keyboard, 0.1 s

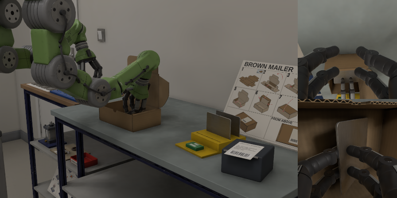R -77 409 1500, -29 90 33, -60 -44 67, 1, tips 18 -11 147, 18 6 145, -18 6 145, -18 -10 148. L -266 308 1695, 31 92 -23, 74 -9 66, 23, tips 19 20 146, 18 -20 146, -18 -20 146, -18 20 146. Base. Camera 462, 0 23 97, 100 1 0

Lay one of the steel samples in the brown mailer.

R> a1 f2 w1 x1
